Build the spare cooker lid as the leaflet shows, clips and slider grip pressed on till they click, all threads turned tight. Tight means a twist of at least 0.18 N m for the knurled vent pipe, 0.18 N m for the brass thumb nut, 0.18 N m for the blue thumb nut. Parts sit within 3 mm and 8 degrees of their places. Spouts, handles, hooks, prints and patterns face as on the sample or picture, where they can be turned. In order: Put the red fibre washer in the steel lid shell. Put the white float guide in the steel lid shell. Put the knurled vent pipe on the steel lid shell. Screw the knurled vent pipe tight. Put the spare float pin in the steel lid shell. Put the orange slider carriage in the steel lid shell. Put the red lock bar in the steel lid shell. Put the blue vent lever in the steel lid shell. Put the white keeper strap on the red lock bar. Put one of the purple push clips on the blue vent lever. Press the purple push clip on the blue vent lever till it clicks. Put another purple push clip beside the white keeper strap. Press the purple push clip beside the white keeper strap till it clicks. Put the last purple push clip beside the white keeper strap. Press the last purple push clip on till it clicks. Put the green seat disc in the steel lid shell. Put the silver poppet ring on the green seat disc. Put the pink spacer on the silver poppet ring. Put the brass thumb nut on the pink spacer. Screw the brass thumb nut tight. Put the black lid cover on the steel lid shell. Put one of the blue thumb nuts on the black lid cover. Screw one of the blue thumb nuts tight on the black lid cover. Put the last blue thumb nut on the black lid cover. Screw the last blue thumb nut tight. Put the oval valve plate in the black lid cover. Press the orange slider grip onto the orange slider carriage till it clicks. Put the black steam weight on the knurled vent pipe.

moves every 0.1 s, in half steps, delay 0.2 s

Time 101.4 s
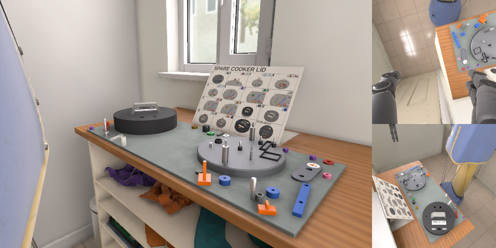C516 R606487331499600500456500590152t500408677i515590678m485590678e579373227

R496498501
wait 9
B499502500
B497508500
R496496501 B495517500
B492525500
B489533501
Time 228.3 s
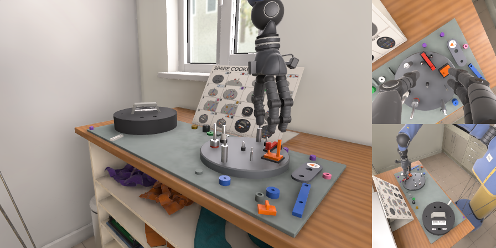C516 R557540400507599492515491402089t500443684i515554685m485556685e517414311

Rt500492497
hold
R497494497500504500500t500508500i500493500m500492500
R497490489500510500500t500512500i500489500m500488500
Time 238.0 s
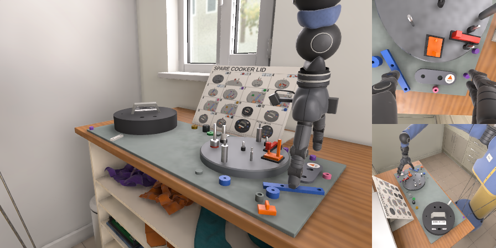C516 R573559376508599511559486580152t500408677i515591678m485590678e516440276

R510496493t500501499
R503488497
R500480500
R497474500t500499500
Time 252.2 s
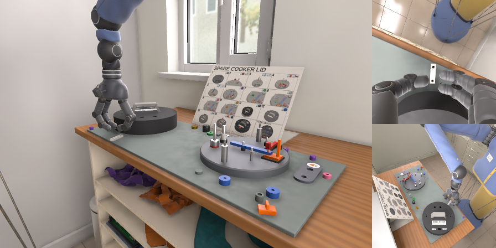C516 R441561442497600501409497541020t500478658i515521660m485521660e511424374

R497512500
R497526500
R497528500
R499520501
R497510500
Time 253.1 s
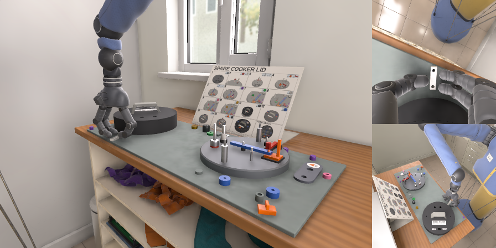C516 R441566442497600501409497541020t500478658i515521660m485521660e512429375

hold
Ri500495500m500495500
Rt500503500i500495500m500495500
Rt500502500i500495500m500495500
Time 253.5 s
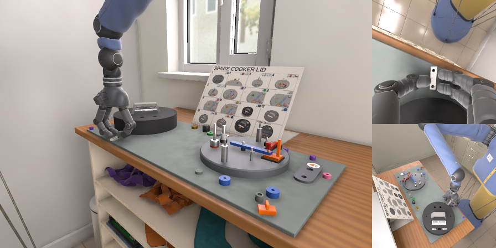C516 R441566442497600501409497541011t500484658i515517660m485517660e512429375

Rt500503500i500495500m500495500
Rt500499499i500500499m500500499
Rt500501498i500499498m500499498
Rt500503497i500497498m500497498
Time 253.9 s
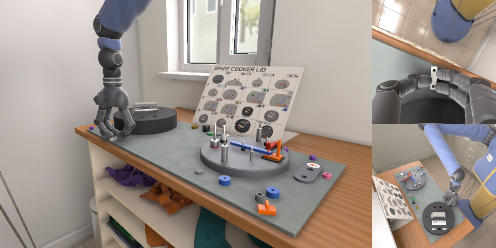C516 R441566442497600501409497541006t500485659i515513661m485513661e512429375

Rt500504497
R501492499t500505498
R509484497499498499500i500496498m500496498
R526476492499492499500
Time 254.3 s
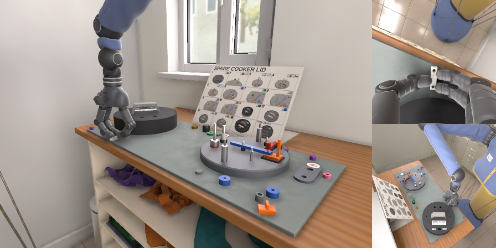C516 R441566442497600501409497541007t500484658i515513660m485513660e512429375

R550472486500484500500e513474447
R576470478500478500500t500505497e521466420
R596470473500472500500e521470409
R607470470500468500500e518474406
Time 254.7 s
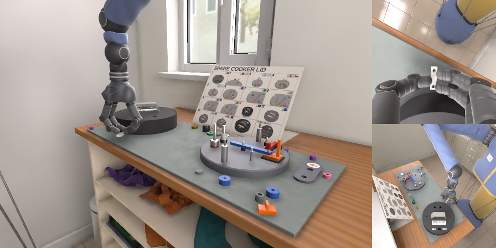C516 R449561439497600501406497534006t500485659i515513660m485513660e513425369

R614468469499466499500e515470406
R615468468499466499500e509472411
R614468469499466499500e505472418
R614468469499466499500e502476426
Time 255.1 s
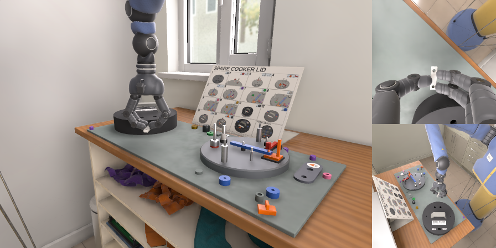C516 R473555432497600500401497510006t500485659i515513660m485513660e517418349

R615468468499466499500e499476432
R615468468499466499500e497476439
R615468468500466497500e494476448
R614468469500466497500e493478457
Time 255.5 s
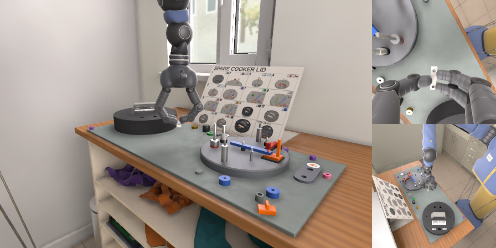C516 R499549425496600499401496484006t500485659i515513660m485513660e517412332

R613468468499466499500e495486463
R614466469499466499500e505512462
R615466468500466497500e505514468
R614470466499466499500
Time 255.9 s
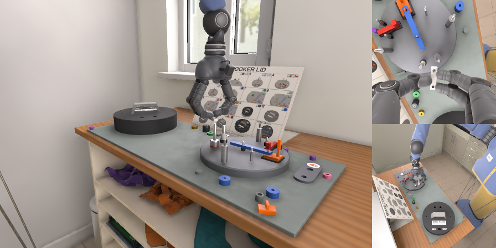C516 R525542417497600499409496460006t500485659i515513660m485513660e515407322

R615466468500466497500e502504490
R610484470500466497500e510526493
R600514472499468499500e513534507
R577542479497474497500e515540519
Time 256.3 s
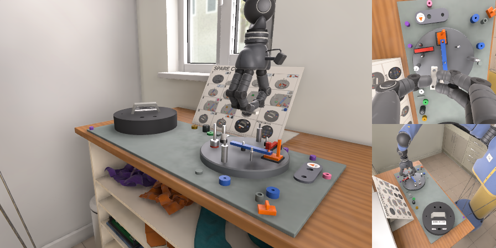C516 R550536410497600499422497438006t500485659i515513660m485513660e516408316

R538562491499486496500e521560510
R510566499500494497500e521568499
R497552500e516552502
R497530500
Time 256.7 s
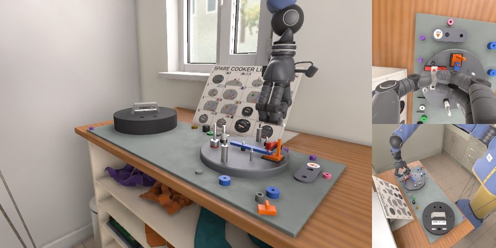C516 R564547406497600498432496426006t500485659i515513660m485513660e519417317

R496514501
R496508501
hold
R497500503
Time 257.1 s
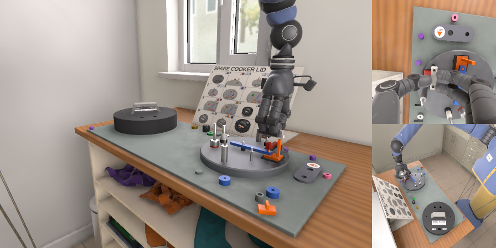C516 R564553405498600498433497426006t500485659i515513660m485513660e521423317

hold
hold
R497496500
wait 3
R499498501
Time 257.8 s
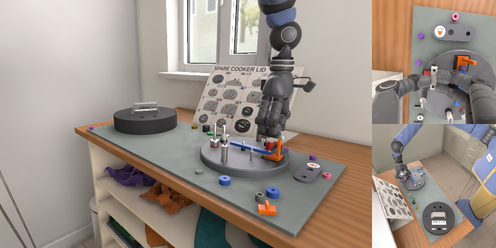C516 R564554406498600498433497426006t500485659i515513660m485513660e521424317

R499500501
R499502501500498500500
R496502501
R496502501
R496502501
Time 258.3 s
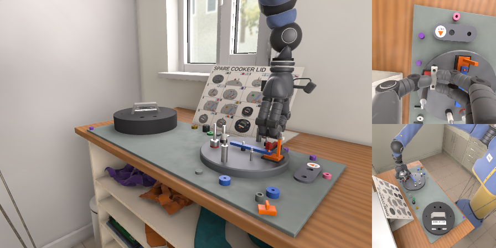C516 R565554406498600498433497426006t500485659i515513660m485513660e521424317

R496502501
R497504500
R497506500
R497506500
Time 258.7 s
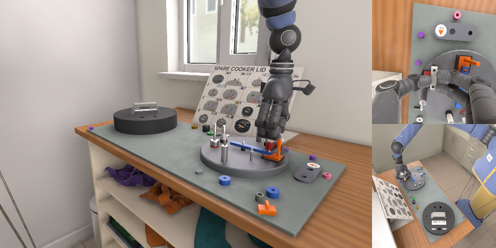C516 R564556406498600498433497425006t500485659i515513660m485513660e521425318

R497506500
R497506500
hold
hold
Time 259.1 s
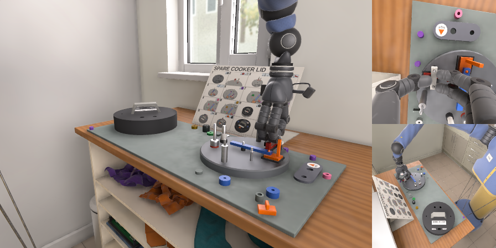C516 R565558406498600498433497425006t500485659i515513660m485513660e521426318

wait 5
R497496500t500503498i500498499m500498499
Rt500501500i500499500m500499500
Rt500498500i500502500m500502500
Rt500497500i500503500m500503500
Rt500495500i500505500m500505500
Rt500493500i500507500m500507500
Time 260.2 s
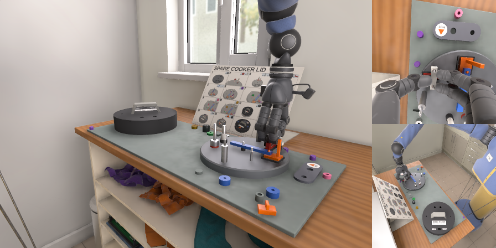C516 R564558406498600498433497425007t500484659i515513660m485513660e521426318

Rt500495500
hold
hold
hold
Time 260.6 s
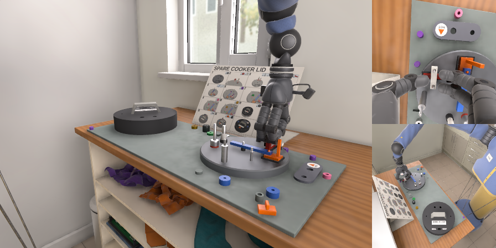C516 R565558406498600498433497425020t500478659i515520660m485520660e521426318

hold
R496494501
R499486501500502500500
R503476500500504500500
R513472496499520499500
R526476492500550500500
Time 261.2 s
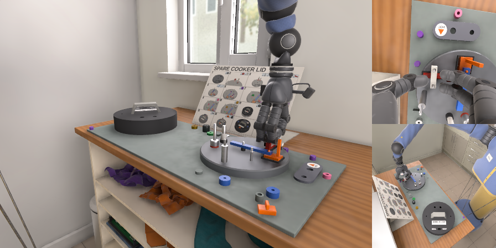C516 R565557406498600498433497426022t500477659i515521660m485521660e521426318

R537484490500574500500
R546492484500590500500e507532496
R549498484500596500500e507534499
R550500486500596497500
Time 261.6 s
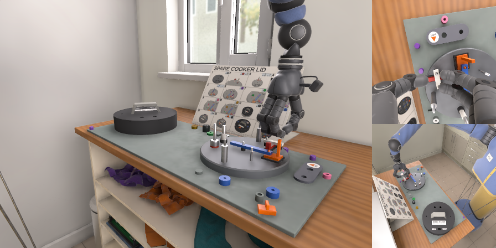C516 R570553404497600499412497452022t500477659i515521660m485521660e522428316

R548506487499598499500
R547508486500598500500
R541514486500590500500
R534518490500580497500e505526514
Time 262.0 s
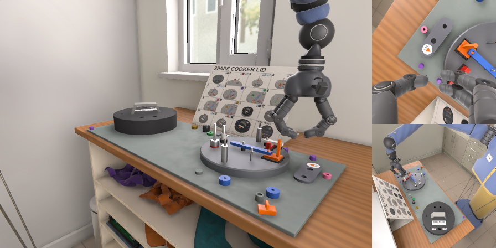C516 R581553401497600500403497523022t500477659i515521660m485521660e523435315

R521524494500556497500e502508517
R511528497500526497500e502510517
R501524499e504518516
hold
